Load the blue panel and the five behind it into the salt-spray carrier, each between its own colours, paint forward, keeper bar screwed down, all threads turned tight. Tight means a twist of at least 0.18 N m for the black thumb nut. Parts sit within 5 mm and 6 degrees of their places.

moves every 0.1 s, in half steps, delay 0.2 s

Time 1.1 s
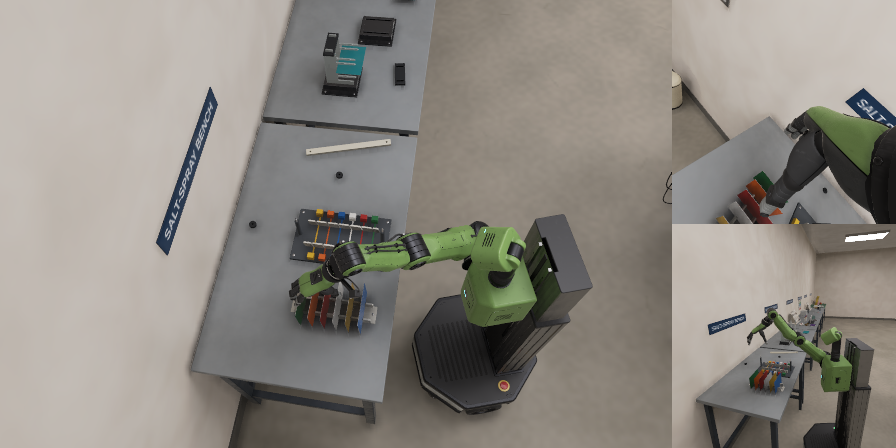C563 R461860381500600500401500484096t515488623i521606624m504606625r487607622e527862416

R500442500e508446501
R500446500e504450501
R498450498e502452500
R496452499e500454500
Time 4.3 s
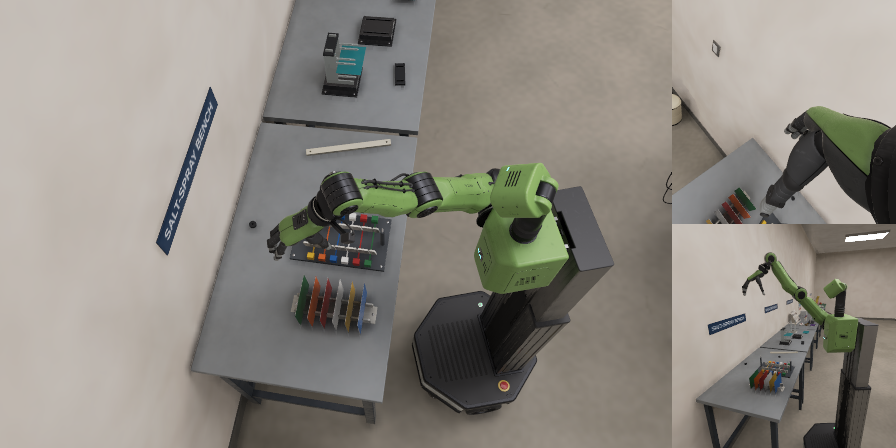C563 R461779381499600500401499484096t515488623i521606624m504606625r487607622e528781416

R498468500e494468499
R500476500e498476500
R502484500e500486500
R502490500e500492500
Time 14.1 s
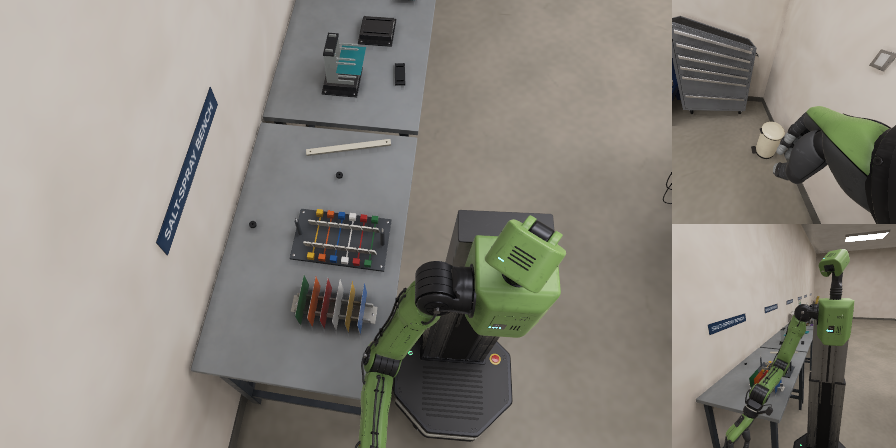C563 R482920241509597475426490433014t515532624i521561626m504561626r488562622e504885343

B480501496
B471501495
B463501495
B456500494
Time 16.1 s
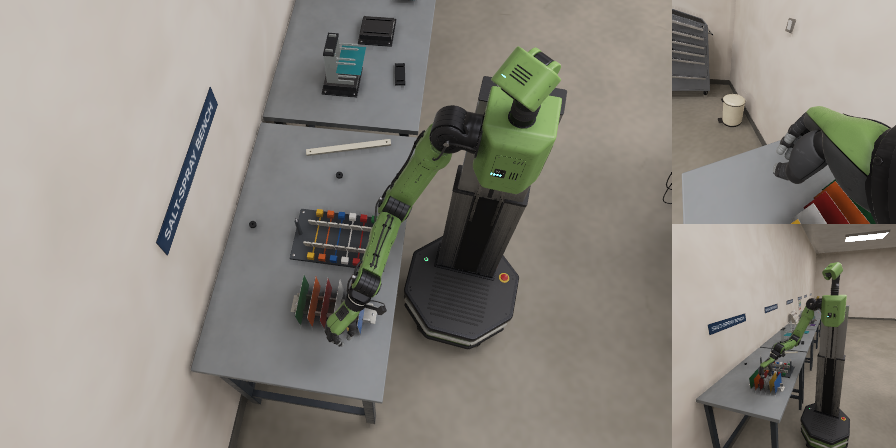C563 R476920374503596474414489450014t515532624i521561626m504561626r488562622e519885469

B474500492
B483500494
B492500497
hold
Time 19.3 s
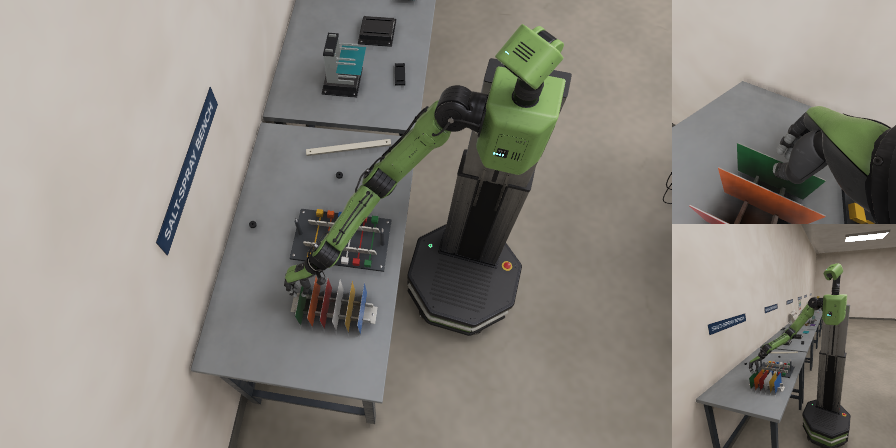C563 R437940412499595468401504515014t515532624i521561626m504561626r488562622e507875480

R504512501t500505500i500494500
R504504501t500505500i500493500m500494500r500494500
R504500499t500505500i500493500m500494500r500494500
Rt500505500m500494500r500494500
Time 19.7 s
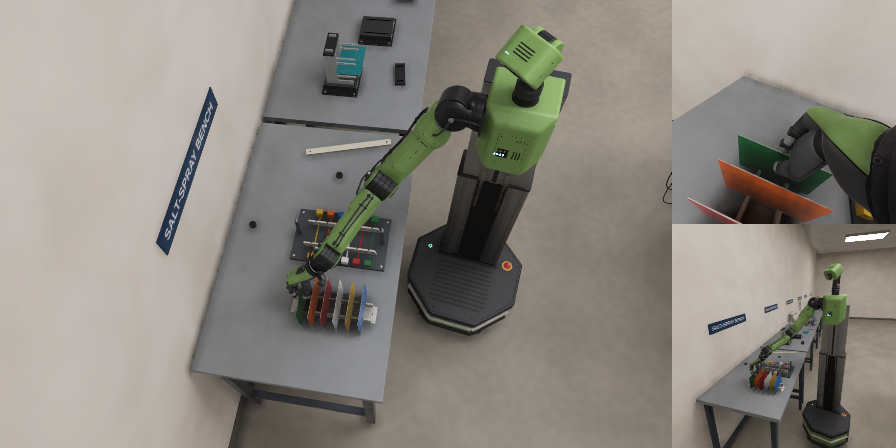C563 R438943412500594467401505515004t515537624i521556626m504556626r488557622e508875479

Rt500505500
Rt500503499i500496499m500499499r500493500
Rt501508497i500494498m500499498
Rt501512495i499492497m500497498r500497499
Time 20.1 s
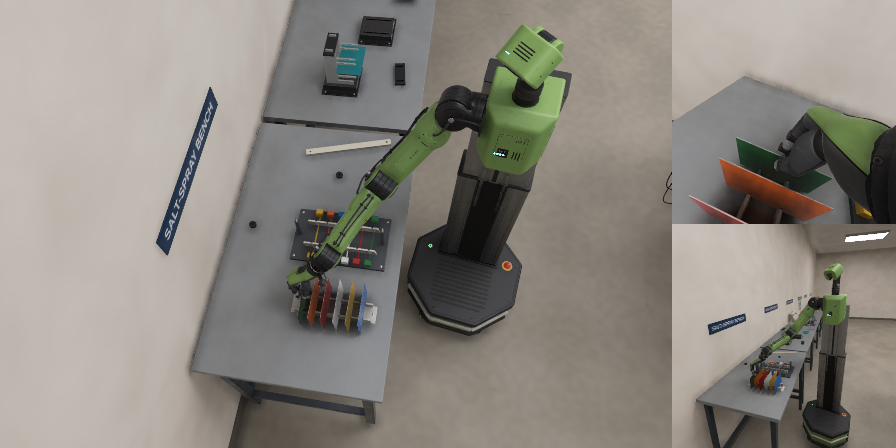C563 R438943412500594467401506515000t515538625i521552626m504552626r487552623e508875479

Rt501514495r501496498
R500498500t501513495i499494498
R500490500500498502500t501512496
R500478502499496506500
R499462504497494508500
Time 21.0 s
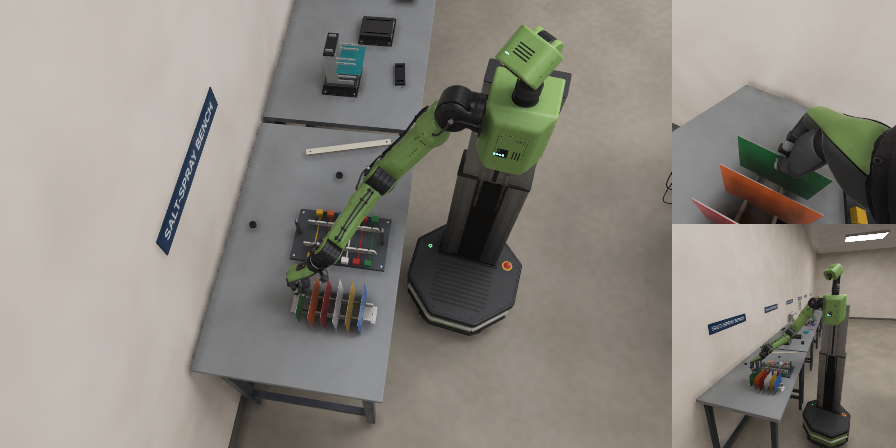C563 R437935413495594465401499510000t515539625i521551626m504551625r488549622e507876487

hold
hold
R502500498500500500500
hold
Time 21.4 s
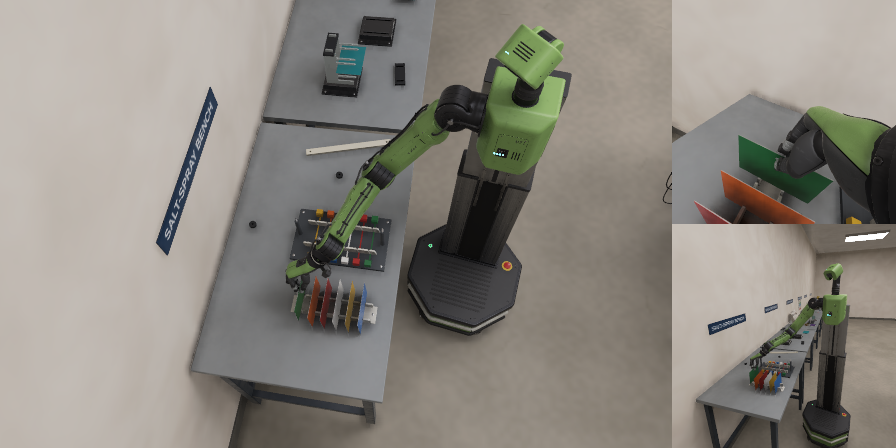C563 R437932413493593464400496508000t515539625i521551626m504551625r488549622e506876489

hold
R506496515500502500500
R510490533500504502500
R520486560503508504500
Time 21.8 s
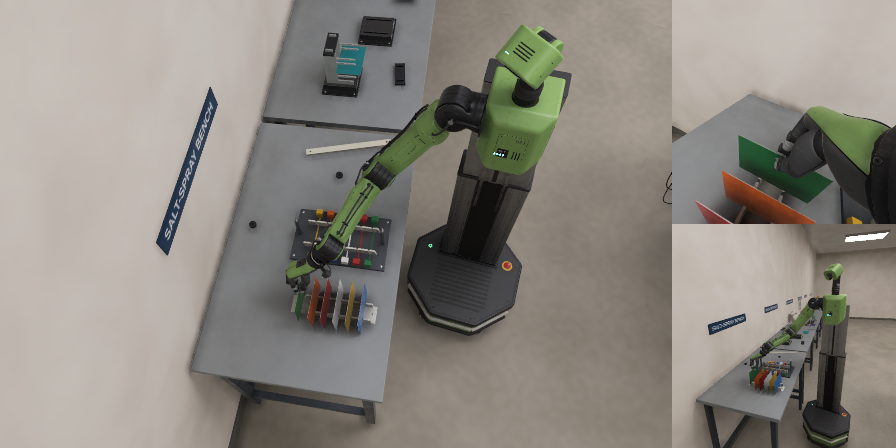C563 R437932413493593464400496508000t515539625i521551626m504551625r488549622e506876490

R527484581503510504500
R535488596503512504500
R537492600503512504500
R541496598504510501500
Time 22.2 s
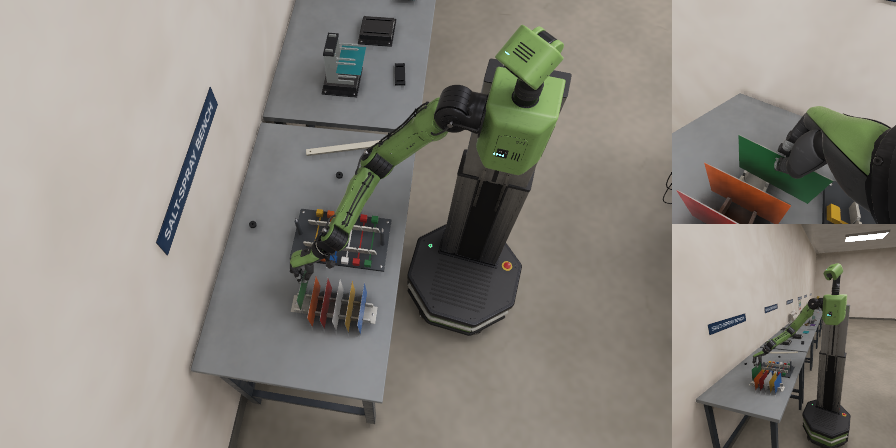C563 R441929426489593466401493514000t515539625i521551626m504551625r488548622e505875508

R547498595504508501500
R560500589502504498500
R573500579499500494500
R585502567495496491500
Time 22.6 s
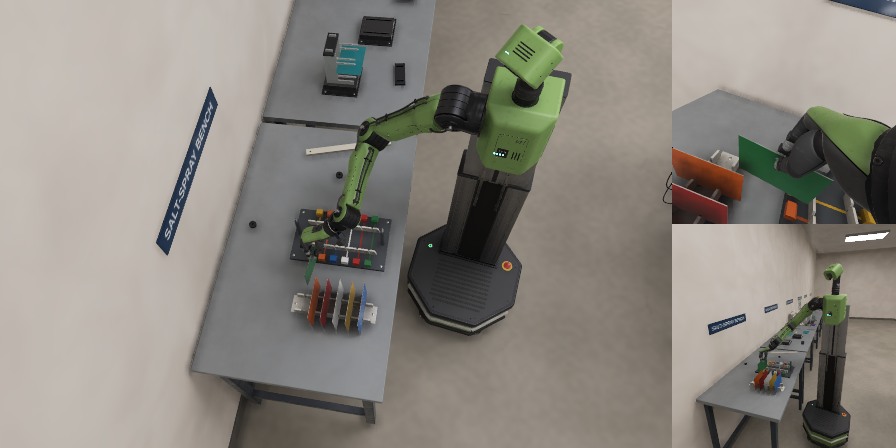C563 R450927447485594469402492520000t515539625i521551626m504551625r488548622e502865529

R592502559494492487500
R596506554494488483500
R597510550493488479500
R593516548495490474500
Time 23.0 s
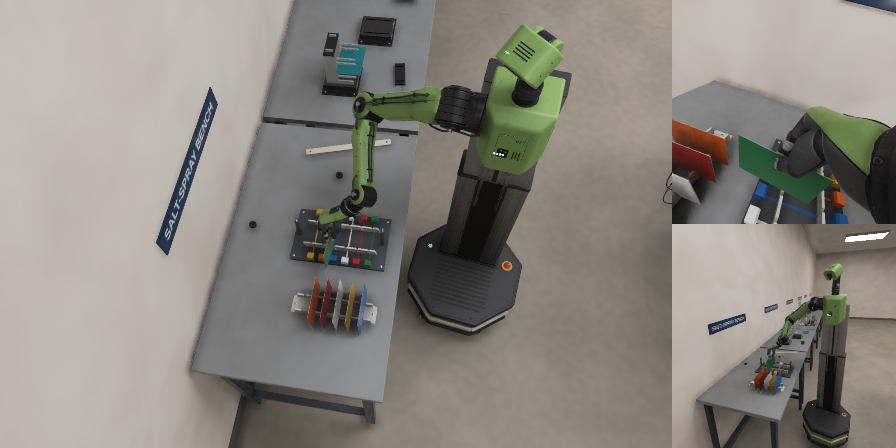C563 R467927460493594465401499516000t515539625i521551626m504551625r488548622e499851542

R584520543495490474500
R565520534495492478500
R544518525498494484500
R522510515499498492500
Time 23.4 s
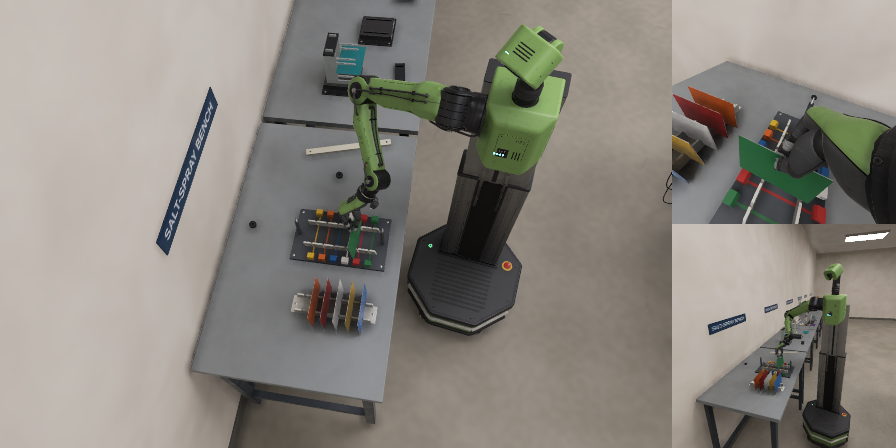C563 R486930469512592462402516509000t515539625i521551626m504551625r488548622e498842547

hold
hold
R500500500
hold
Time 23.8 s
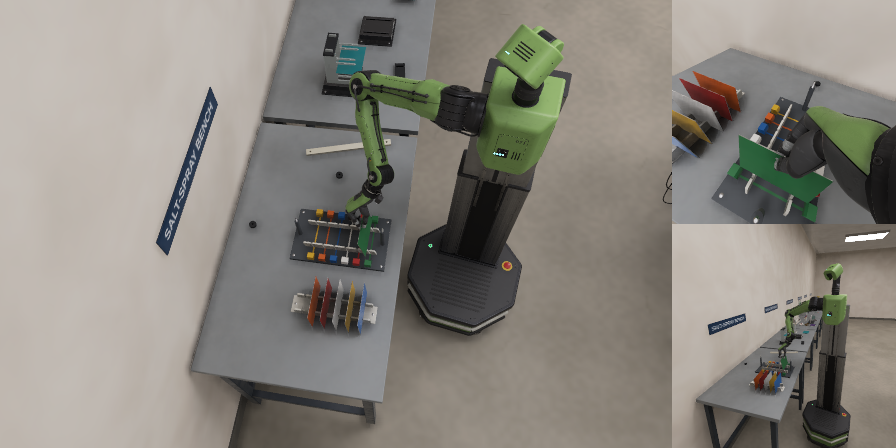C563 R490932471517591461403521508000t515539625i521551626m504551625r488548622e499841549

hold
R502508502500498498500
R504518501
R506522501
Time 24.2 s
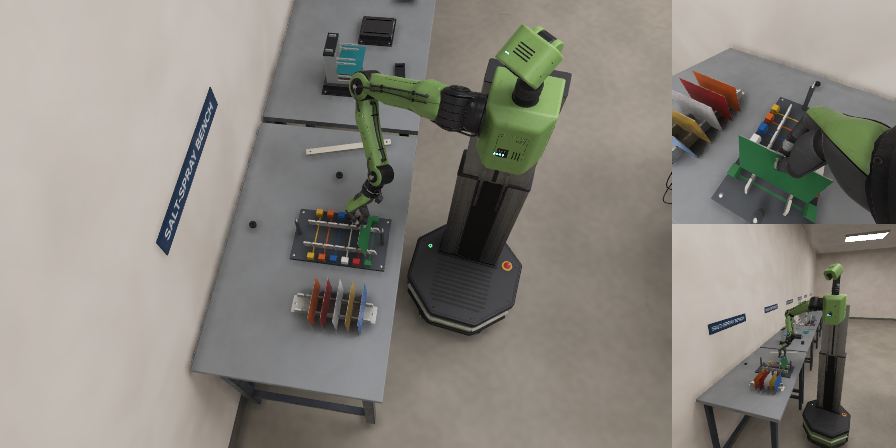C563 R490932472517591461403521507000t515539625i521551626m504551625r488548622e499842549

R506524499
R508526497
R510530497
R508528497
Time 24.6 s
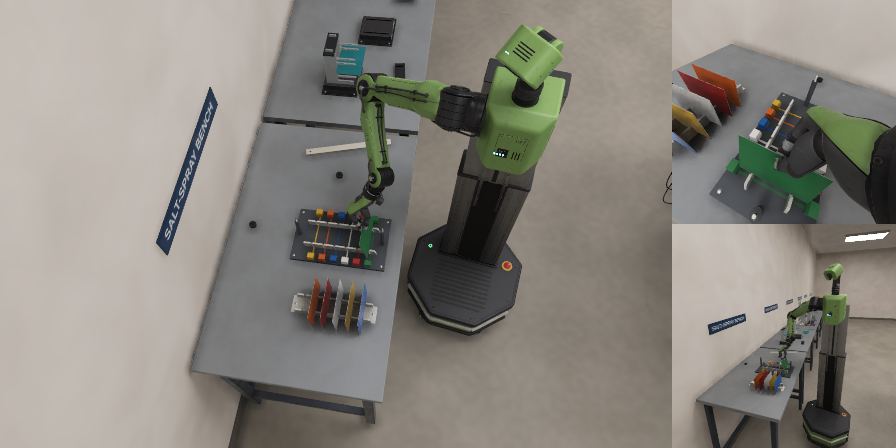C563 R491938472518590461403522507000t515539625i521551626m504551625r488548622e506850551

R506522497
R504510497500500500500
hold
hold
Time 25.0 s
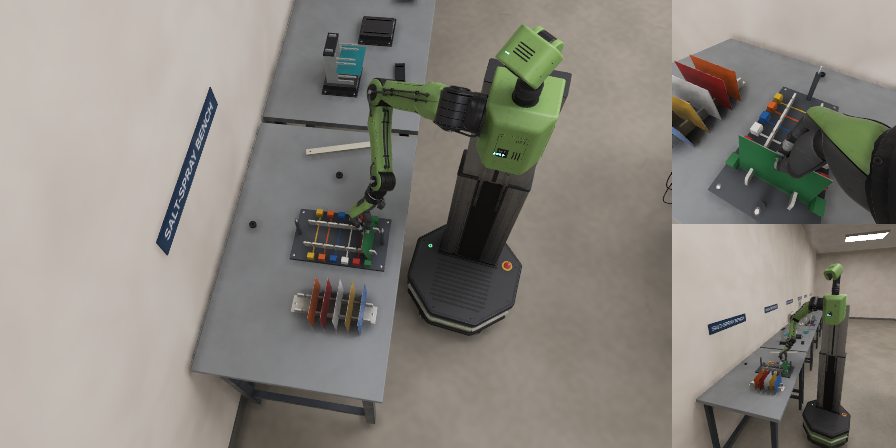C563 R492942471518590461403522506000t515539625i521551626m504551625r488548622e512856552

Rt500509497i500496499
Rt500503499i500499500m500500499r500499500
R500498500t500499500i500501500m500501500r500501500
R500496500t500498500i500502500m500502500r500502500
R496486501t500497500i500503500m500504500r500504500
R492474501t500496500i500504500m500505500r500505500
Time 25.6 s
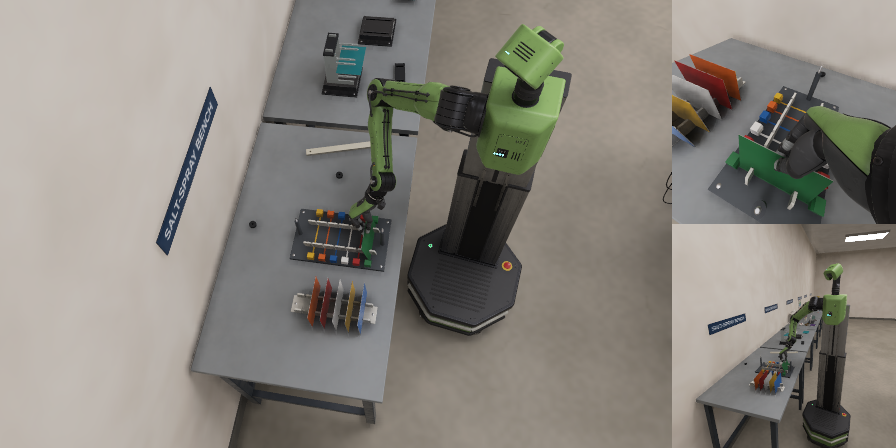C563 R492942471518590461403522507000t515537625i521552626m504551625r487549622e512855552

R488462502498500500500t500494500i500510500m500508501r501508499
R485456494498500502500t500497500i500507500r500507499
R478462469497500508500r500508500
R466472442498502514500m500502500
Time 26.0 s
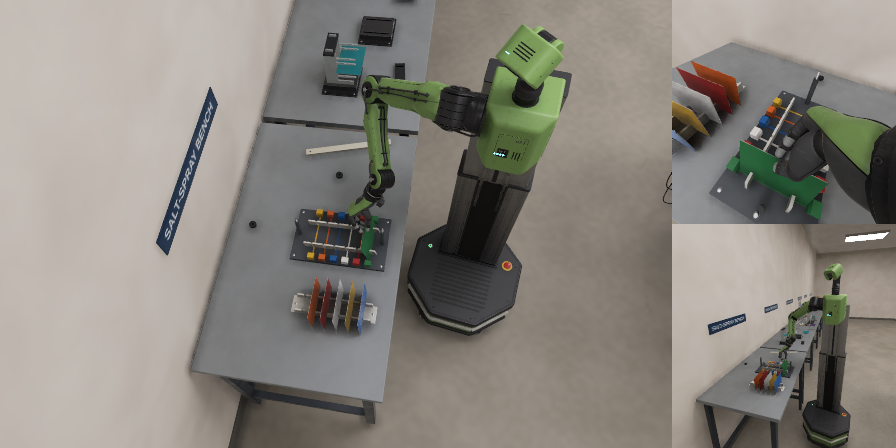C563 R490936471518590461403522506012t515532625i521559626m504558625r488556621e503846550

R457484417498504518500
R453492401500504518500
R450496394502502516500
R448496392506502511500i500500499
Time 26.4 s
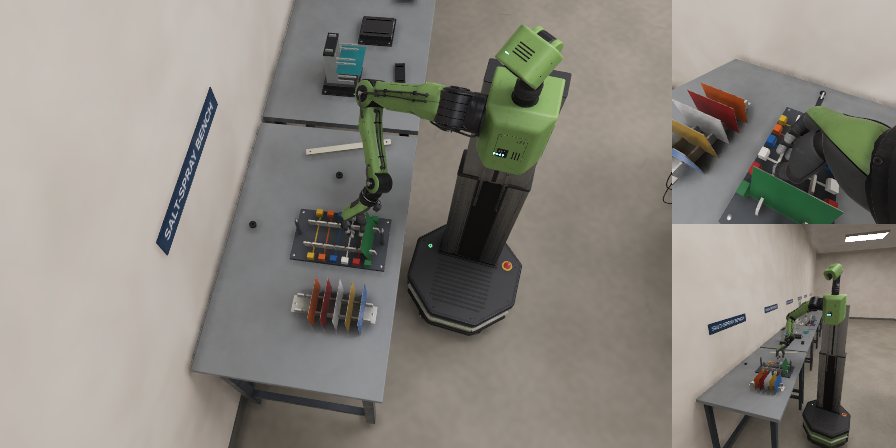C563 R483931458507591459401511508015t515532625i521562626m504561625r488562622e507860543

R446496392507502507500
R444496394508502503500
R444498396508500501500
R444500398508500499500
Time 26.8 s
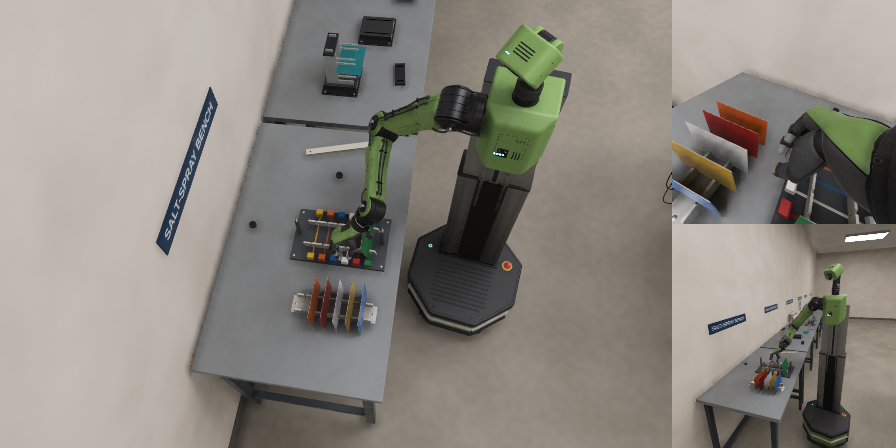C563 R472931436501593463401504509015t515532625i521561625m504561625r488562622e513878521

R447506406507500495500
R451512418507498493500
R464512440
R477508465502500498500
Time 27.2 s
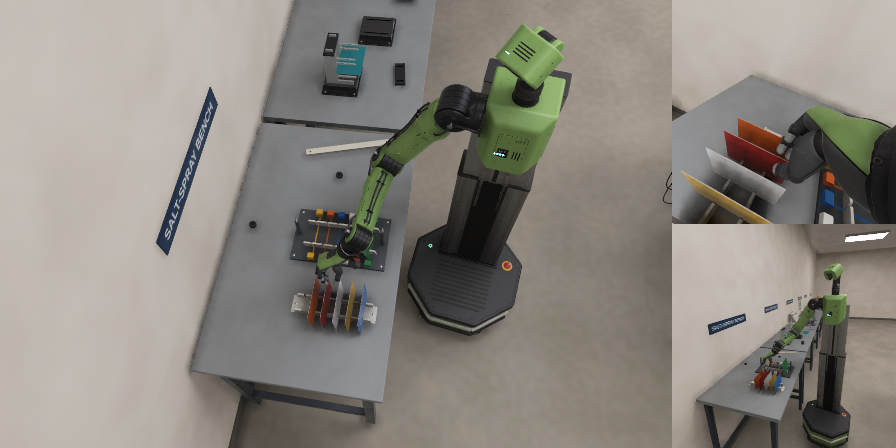C563 R462932416503595469401507509015t515532625i521561625m504561625r488562622e514882495

R491504489500500498500
R496500501500500500500
R499500504
hold
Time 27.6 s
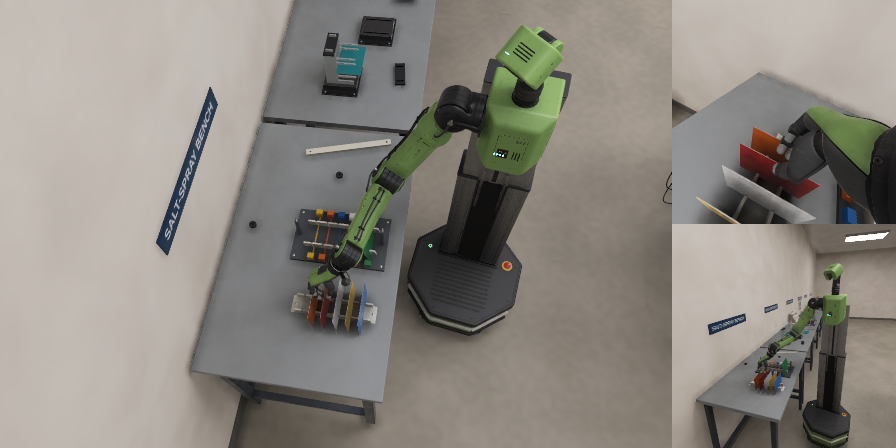C563 R458934409506595470401509509015t515532625i521561625m504561625r488562622e514881488

R500502500
R500512500
R500524500500500498500
R502530498498500498500
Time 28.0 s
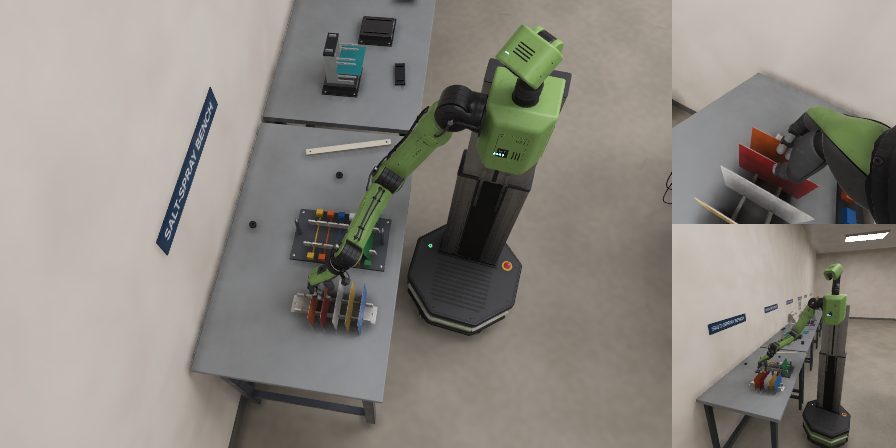C563 R457934409506595470401509509015t515532625i521561625m504561625r488562622e514881488

R502532498497500496500
R502528500
R502522500500500498500t500505500i500497500m500496500r500495500
R502512500t500506500i500496500m500495500
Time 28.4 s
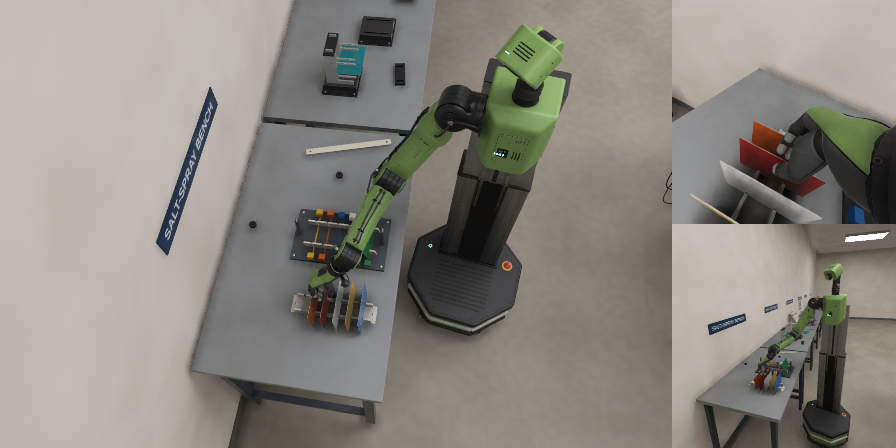C563 R458941408508595469401511508015t515532625i521561625m504561625r488562622e515882486

R502508500t500506499m500496500r500494500
Rt500506499i500496500m500495500r500494500
Rt500505500i500496500m500495500r500494500
Ri500496500m500495500
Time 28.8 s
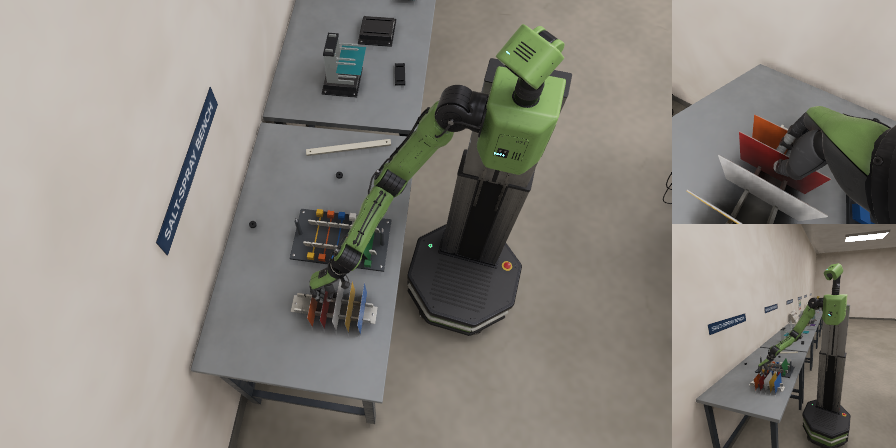C563 R458943409508595469401511508004t515538624i521558625m504556625r488556622e515882485

Rt500498500i500495500m500501500
R502498500500500500500t500501499m500499499r500498499
Rt500508498i500499499m500498499r500496499
R500500500t501513496i499498498m500496499
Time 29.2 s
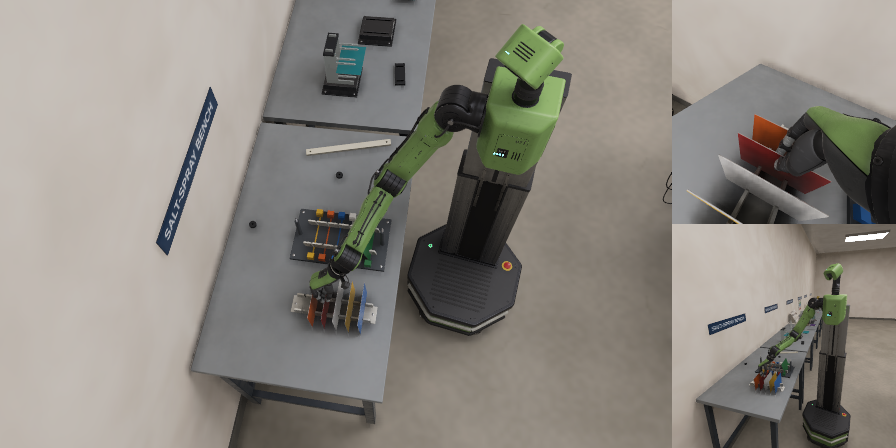C563 R458943409508595469401512508000t515538625i521553626m504553626r488552622e515882485

R500498500t501515495i499497498m500496499r500499499
R499490504496500503500i499495498r501498499
R497480506493500507500m501496498
R495464511491498509500t501512496
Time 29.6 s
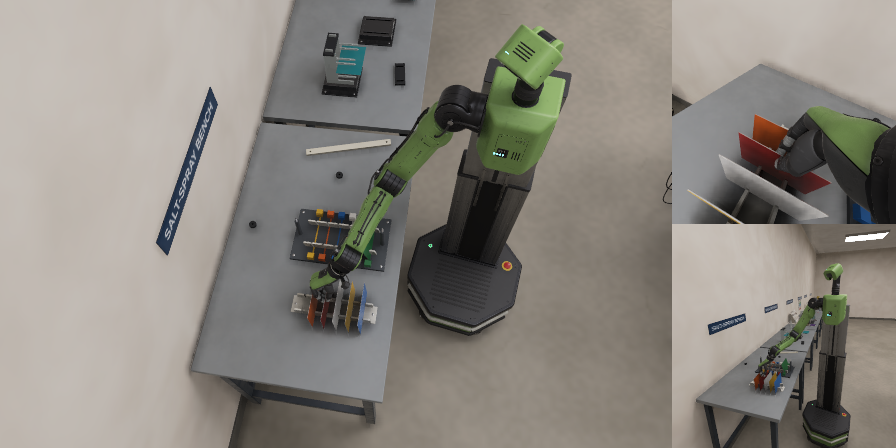C563 R458943409508595469401511508000t515541624i521554625m504553626r487551622e515882486

R494454513489498509500
R493456511491500509500
R497468504495500507500
R498482500
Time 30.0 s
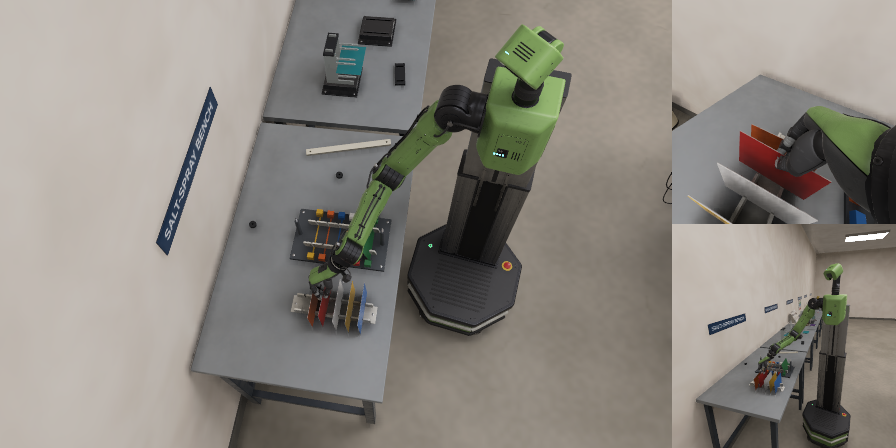C563 R457935411502593463400505507000t515541624i520554625m505552625r488550622e513882494

hold
hold
hold
R506494515500500502500
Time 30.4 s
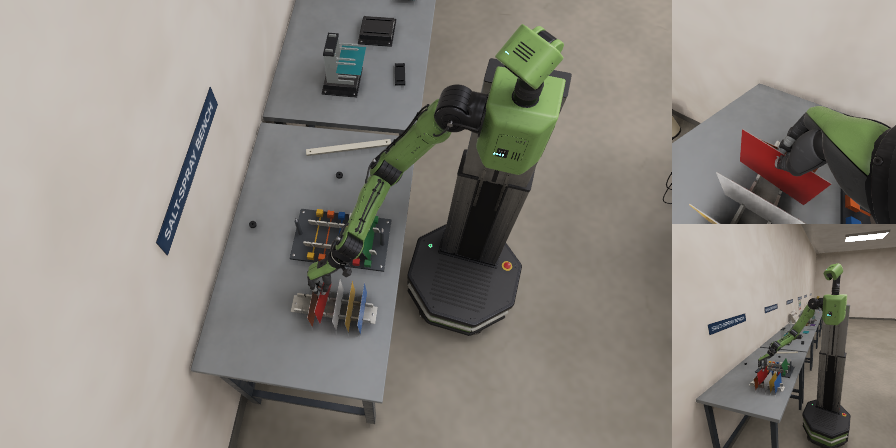C563 R456932411501592462400503507000t515541624i520555625m505552625r488549621e513881495

R513490535499500504500
R522488560499500506500
R528486579499500506500
R533488595497500506500
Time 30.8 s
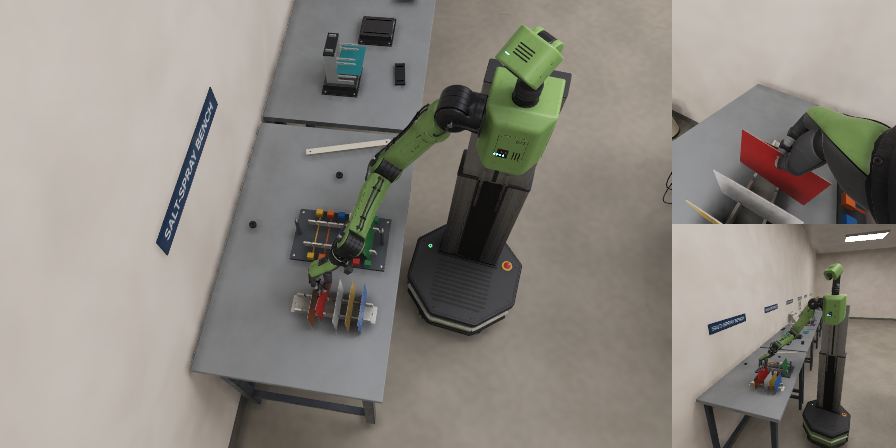C563 R457931415499592461400502506000t515541624i520555625m505552625r488549621e512880504

R533490599497498504500
R535492598
R537494596500496498500t500511496m500495497
R539498596499494494500
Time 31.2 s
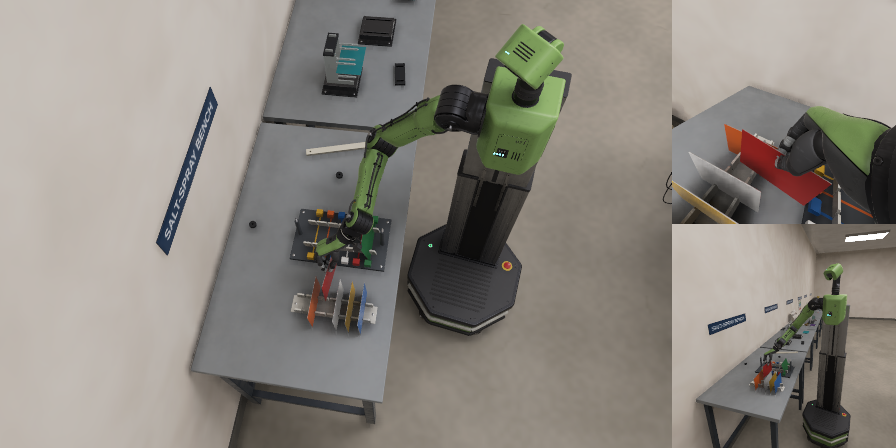C563 R463928435496591459400498506000t515541624i520555625m505552625r488549621e507871527

R538500594501494492500
R538504590504494487500
R539508582506494483500
R536514576507494479500
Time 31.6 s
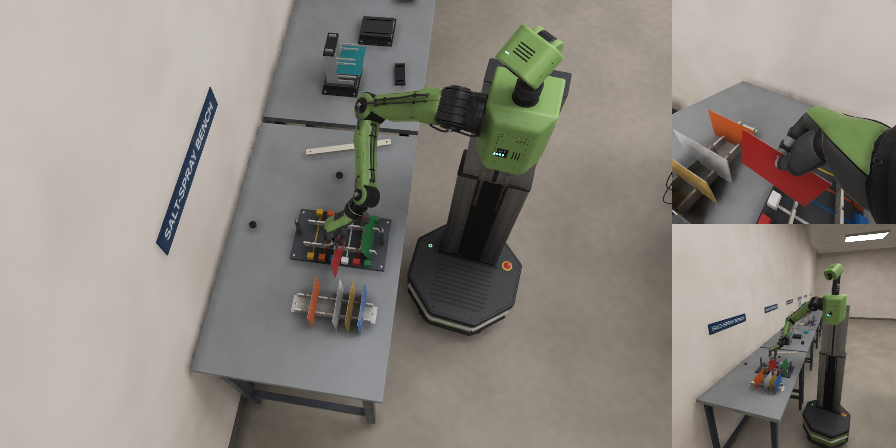C563 R471927455501591460400502502000t515541624i520555625m504552625r488549621e498849542

R533518570507496479500
R525520555508496481500
R515518540504498485500i500493497m500496498r499500500
R507510523
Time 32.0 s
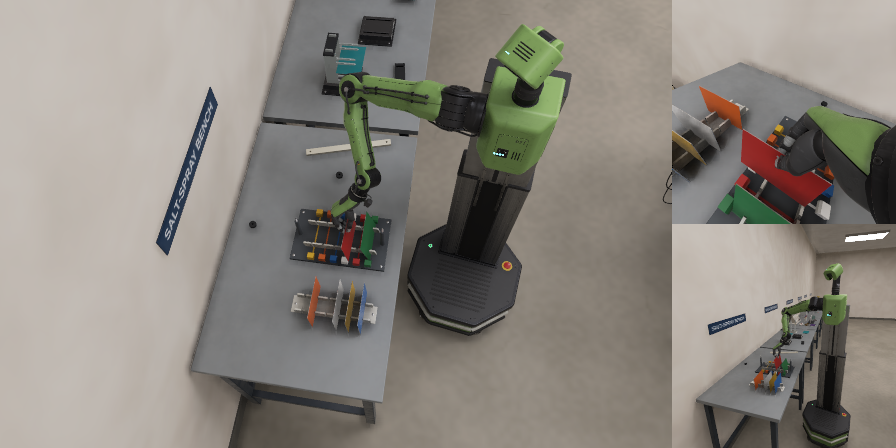C563 R478930469515592464401516499000t515541624i520555625m504552625r488549621e489832541

R503502508502500498500
R500498502
hold
R500500500
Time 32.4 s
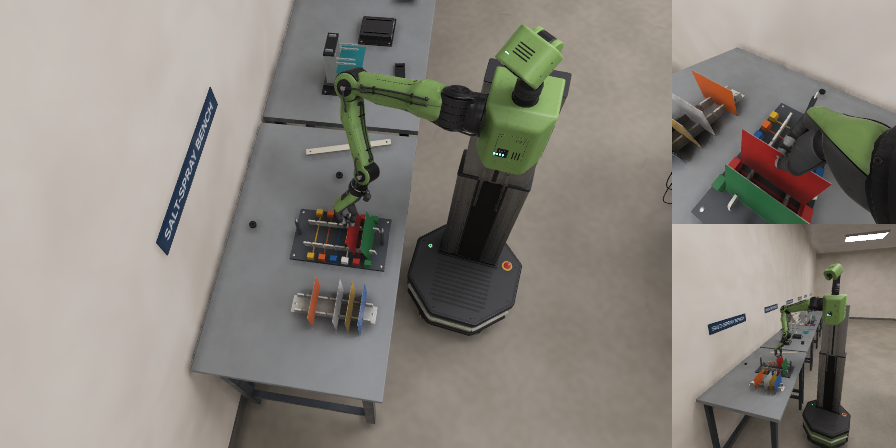C563 R480932473520592465402521499000t515541624i521554625m504552625r487549621e488829540

R500508502
R503516504498498500500
R506522503496500501500
R510524501
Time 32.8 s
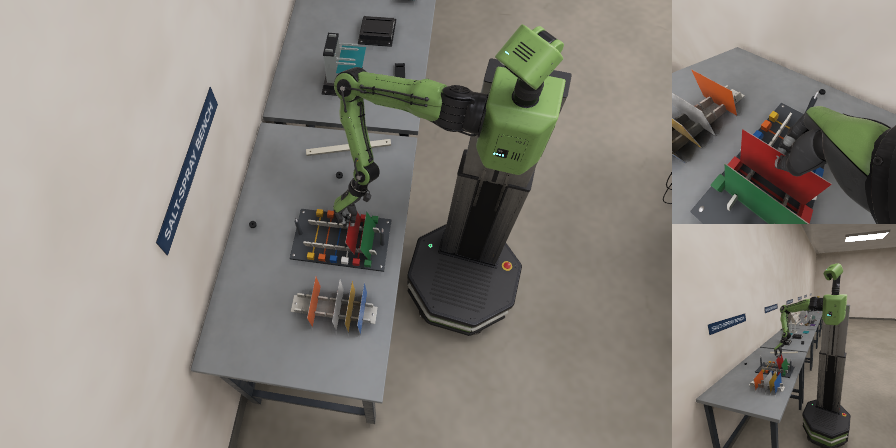C563 R480933474520592465402520498000t515541624i521554625m504552625r487549621e490832542

R512528498498500502500
R510530499
R508526497500500502500
R505520495
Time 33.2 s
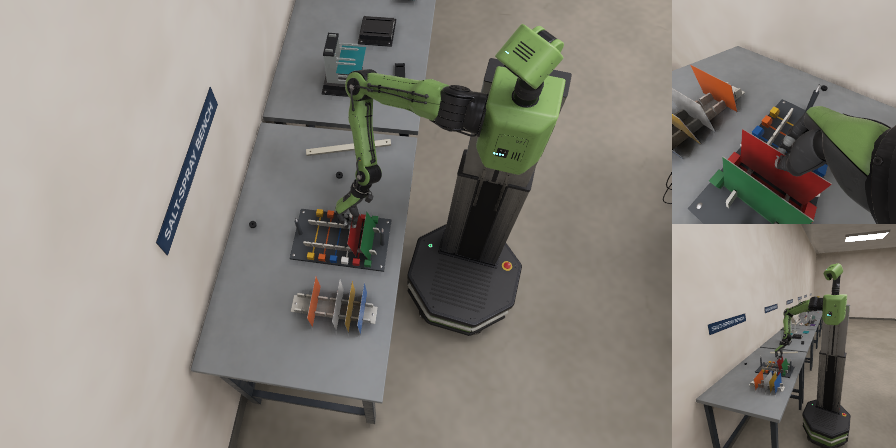C563 R482938474519591464402519498000t515541624i521554625m504552625r487549621e500843549

hold
R502504498
R500500500500500500500
R500500500
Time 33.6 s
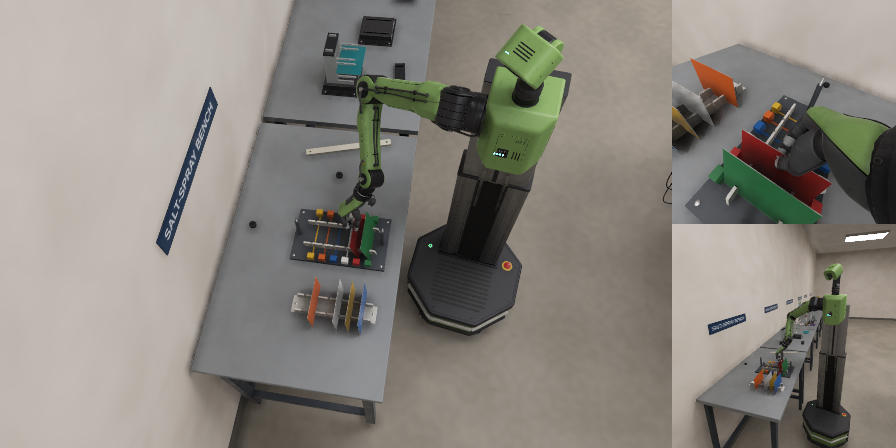C563 R483942473518591463402519498000t515541624i521554625m504552625r487549621e504848550

Rt499508498i500495499m500497499r501499500
Rt500503499i500498499m500499499r500499500
R500498500t500499500i500501500m500501500r500501500
Rt500498500i500502500m500502500r499503500
R500496500t500497500i500503500m500503500r500504500
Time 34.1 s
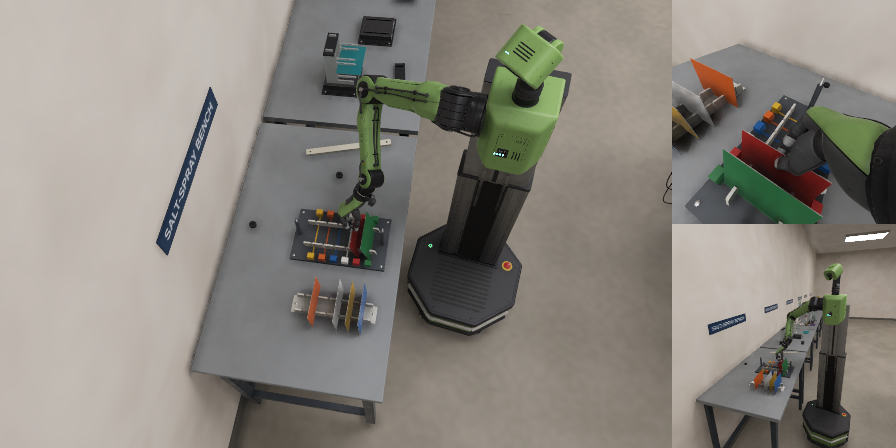C563 R483942473518591463402519498000t516540625i521555625m504552625r487549622e504848550

R496488501t500496500i500504500m500504500r500505500
R494478501t500494500i500506500m500507500r500510500
R492468501502500500500i500505500
R490464497m500504500r500506500
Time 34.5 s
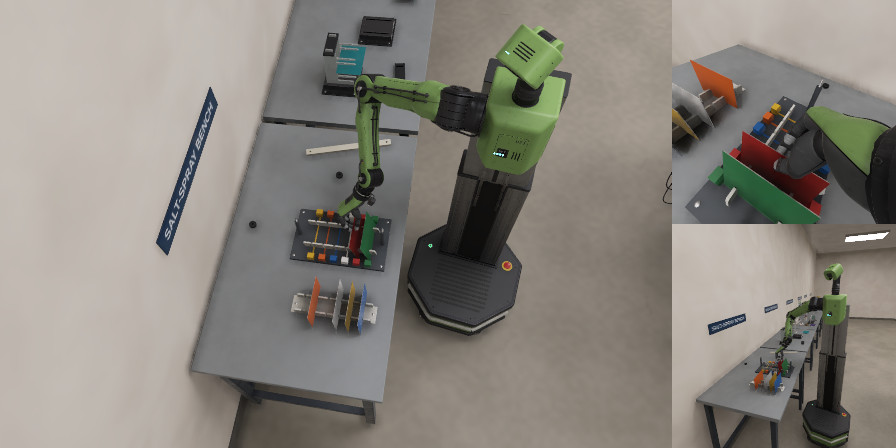C563 R482939474518591464402519498008t516536625i521560625m504557625r487556621e501845549

R488464485500500502500i500499500
R488466469499500506500
R489474443492502513500
R485484417488506516500
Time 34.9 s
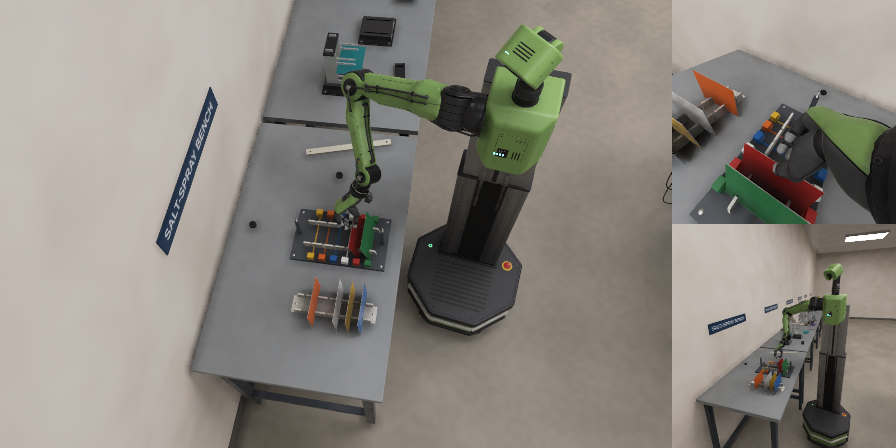C563 R480932471517592464401517498013t516533625i521562625m504561625r487562621e492835543

R485492403486508514500t499499500
R484494395489508511500
R482498389493506509500
R479498388495506505500
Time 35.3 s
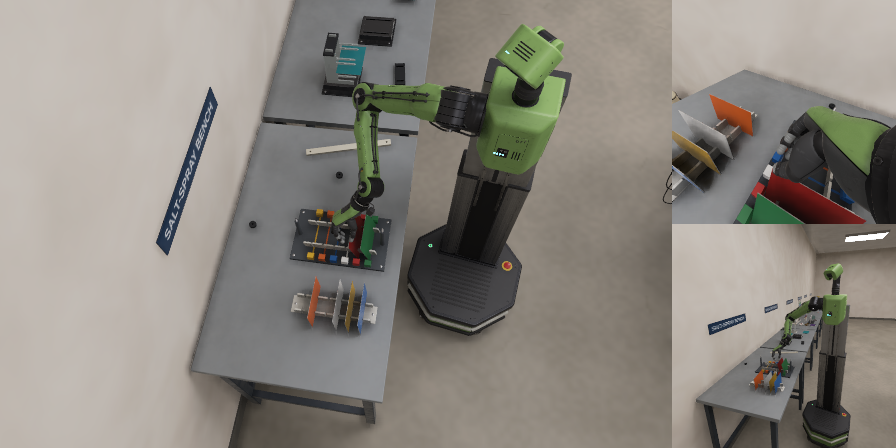C563 R476930452506590456400507502013t515532625i521561625m504561625r487562621e504858542

R478498390496506503500
R476496392498506500500
R476500394499506496500
R477504398499504494500
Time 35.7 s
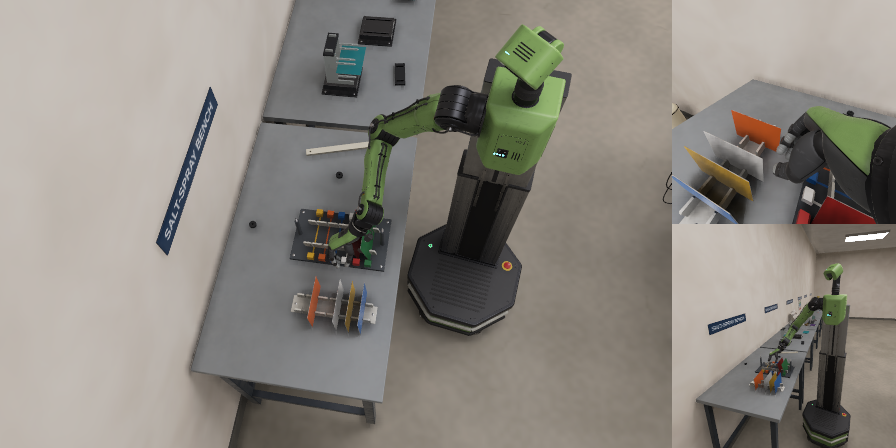C563 R472930429502589454400506506014t515532625i521561625m504561625r487562621e514878522

R480512406499504492500
R481516416499502492500
R486516437499502494500
R489510461499502496500
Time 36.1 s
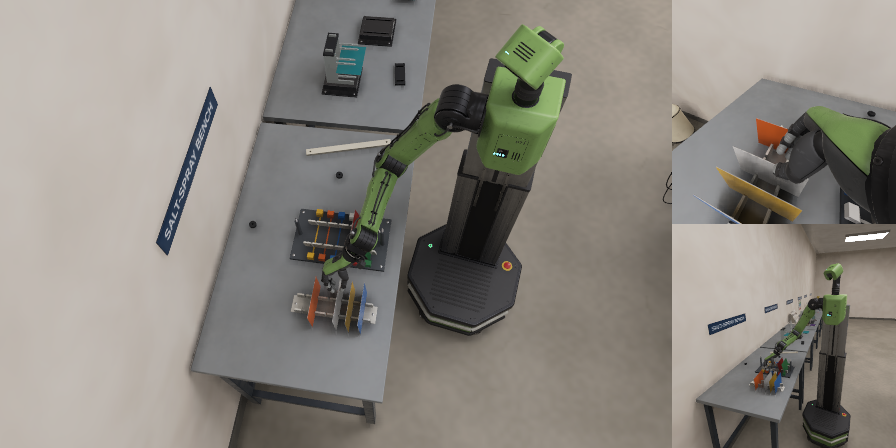C563 R468933409506588453401511508014t515532625i521561625m504561625r487562621e518884499

R494504485
R497500496
hold
R500500500500500500500
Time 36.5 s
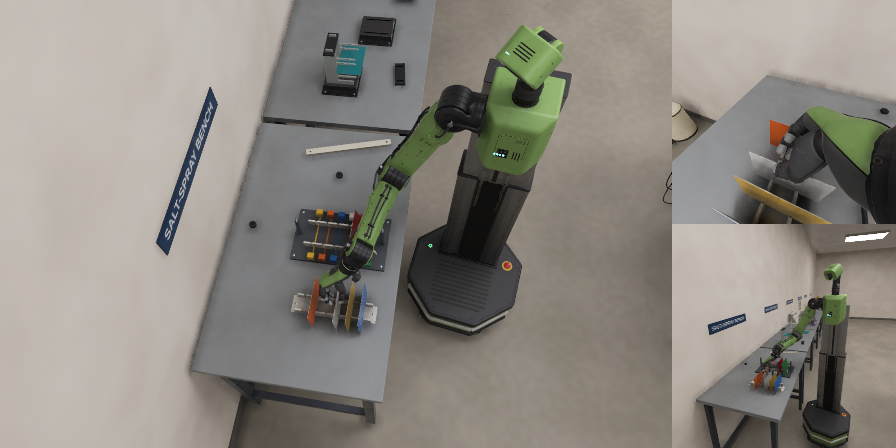C563 R467934403508588453401513509014t515532625i521561625m504561625r487562621e518884492

R500502498
R500512498
R500522498500498498500
R502530498
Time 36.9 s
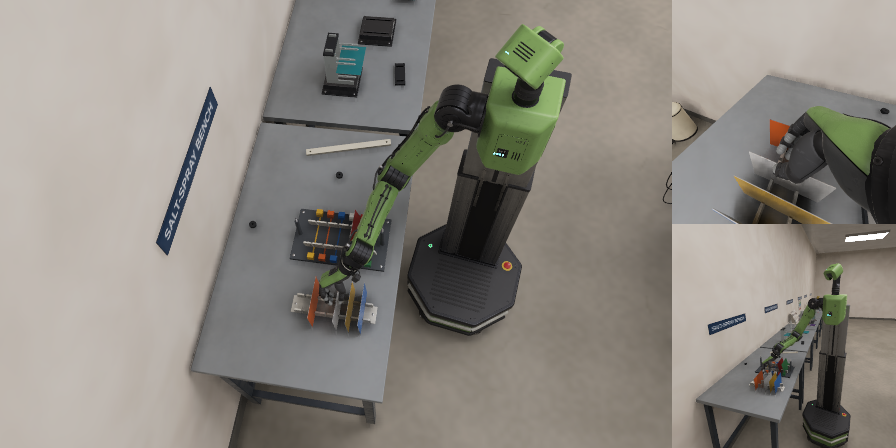C563 R467935403508588453401513509014t515532625i521561625m504561625r487562621e519884492

R503532496499500496500
R506530497
R504522497500500498500t500505500i500496500m500496500r500496500
R504512499t500506500r500495500
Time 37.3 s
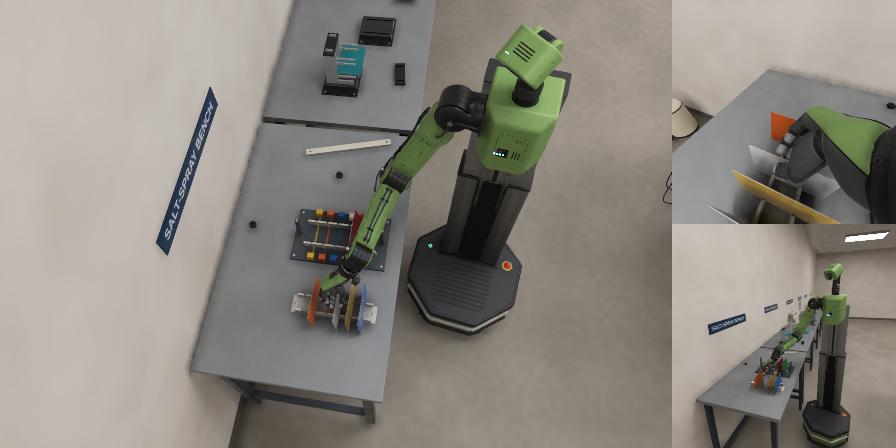C563 R467941402510588453402516508014t515532625i521561625m504561625r487562621e520885490

R504504499t500506500i500495500m500496500
R504500501500500500500t500506500i500495500m500495500r500495500
Rt500506500i500495500r500495500
R500500500i500495500m500495500r500495500
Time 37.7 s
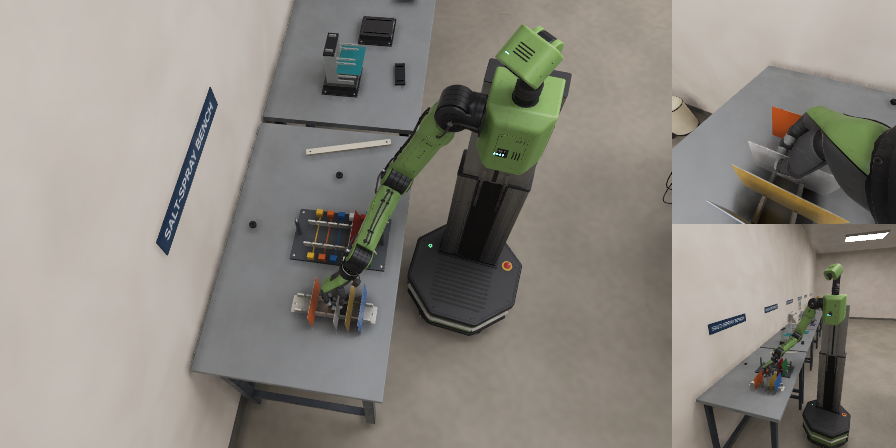C563 R468943402511588453402516508002t515539625i521556625m504556625r487556622e521885489

Rt500504499i500498500m501500500r501495500
Rt501509497i500497498m500499499r501499500
Rt501514494i499495497m500499498r501498499
Ri499494497m500497498r500497499
